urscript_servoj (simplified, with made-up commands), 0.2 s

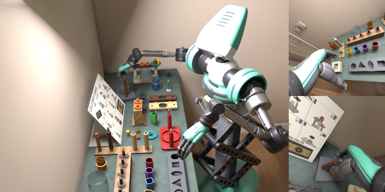R joints -21 64 42 106 52 -74 32, 429 -573 161, -1 1 -100, 84 -55 -1, 17, tips 14 31 124, 24 63 125, 6 62 125, -10 43 56, -22 42 51. L joints 36 68 4 117 68 -94 24, 471 370 309, 0 0 -100, -100 0 0, 96, tips 15 12 123, 21 -106 124, 4 -106 125, -12 -107 122, -28 -104 102. Torso joints 230. Base. Camera 991 1209 1226, -31 -78 -54, -91 41 -8
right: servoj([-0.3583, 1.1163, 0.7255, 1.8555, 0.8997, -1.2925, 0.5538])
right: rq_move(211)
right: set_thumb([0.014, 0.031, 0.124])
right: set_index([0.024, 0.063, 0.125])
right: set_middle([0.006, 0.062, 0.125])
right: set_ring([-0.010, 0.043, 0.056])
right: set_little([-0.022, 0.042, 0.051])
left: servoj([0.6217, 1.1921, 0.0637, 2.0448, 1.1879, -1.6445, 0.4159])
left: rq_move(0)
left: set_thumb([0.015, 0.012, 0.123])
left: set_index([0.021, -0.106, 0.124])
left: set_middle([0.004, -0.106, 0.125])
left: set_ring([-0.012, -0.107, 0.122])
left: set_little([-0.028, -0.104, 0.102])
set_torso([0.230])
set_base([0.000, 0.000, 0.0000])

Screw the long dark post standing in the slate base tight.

right: servoj([-0.3298, 1.1609, 0.6555, 1.8808, 0.7845, -1.3806, 0.8336])
right: rq_move(251)
right: set_thumb([0.018, 0.048, 0.119])
right: set_index([0.022, 0.054, 0.122])
right: set_middle([0.006, 0.054, 0.121])
right: set_ring([-0.011, 0.043, 0.056])
right: set_little([-0.021, 0.041, 0.051])
set_base([0.000, 0.000, 0.0001])
